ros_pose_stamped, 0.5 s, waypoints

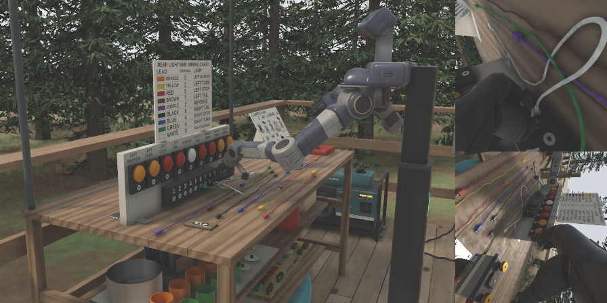R 399 -439 289, 71 0 -71, 0 100 0, 96, tips 15 -12 123, 21 106 124, 4 106 125, -13 107 122, -28 104 102. L 674 159 46, 78 15 -60, 2 96 26, 0, tips 17 -37 123, 16 -59 124, 6 -45 63, -10 -43 56, -22 -41 51. Base. Camera -225 1772 556, 45 -87 -20, -89 -46 0
right_pose: {position: {x: 0.3989, y: -0.4394, z: 0.2891}, orientation: {x: 0.000, y: 0.923, z: 0.001, w: 0.384}}
right_gripper: {position: 0.0960}
right_thumb: {thumb_x: 0.0150, thumb_y: -0.0121, thumb_z: 0.1231}
right_index: {index_x: 0.0211, index_y: 0.1057, index_z: 0.1242}
right_middle: {middle_x: 0.0040, middle_y: 0.1063, middle_z: 0.1253}
right_ring: {ring_x: -0.0125, ring_y: 0.1067, ring_z: 0.1216}
right_little: {little_x: -0.0282, little_y: 0.1044, little_z: 0.1022}
left_pose: {position: {x: 0.6744, y: 0.1592, z: 0.0465}, orientation: {x: 0.065, y: 0.892, z: 0.116, w: 0.431}}
left_gripper: {position: 0.0000}
left_thumb: {thumb_x: 0.0172, thumb_y: -0.0372, thumb_z: 0.1231}
left_index: {index_x: 0.0159, index_y: -0.0585, index_z: 0.1244}
left_middle: {middle_x: 0.0062, middle_y: -0.0452, middle_z: 0.0626}
left_ring: {ring_x: -0.0104, ring_y: -0.0425, ring_z: 0.0557}
left_little: {little_x: -0.0219, little_y: -0.0414, little_z: 0.0510}
base: {forward: 0.0000, left: 0.0000, turn_left: 0.000}

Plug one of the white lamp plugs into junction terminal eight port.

right_pose: {position: {x: 0.4002, y: -0.4391, z: 0.2888}, orientation: {x: -0.001, y: 0.924, z: 0.001, w: 0.383}}
right_thumb: {thumb_x: 0.0149, thumb_y: -0.0120, thumb_z: 0.1231}
right_index: {index_x: 0.0211, index_y: 0.1056, index_z: 0.1242}
right_ring: {ring_x: -0.0126, ring_y: 0.1067, ring_z: 0.1216}
left_pose: {position: {x: 0.6746, y: 0.1593, z: 0.0468}, orientation: {x: 0.061, y: 0.890, z: 0.118, w: 0.436}}
left_thumb: {thumb_x: 0.0171, thumb_y: -0.0371, thumb_z: 0.1232}
left_index: {index_x: 0.0160, index_y: -0.0586, index_z: 0.1245}
left_middle: {middle_x: 0.0061, middle_y: -0.0445, middle_z: 0.0633}
left_ring: {ring_x: -0.0106, ring_y: -0.0426, ring_z: 0.0557}
left_little: {little_x: -0.0215, little_y: -0.0413, little_z: 0.0510}
base: {forward: 0.0002, left: 0.0001, turn_left: 0.000}
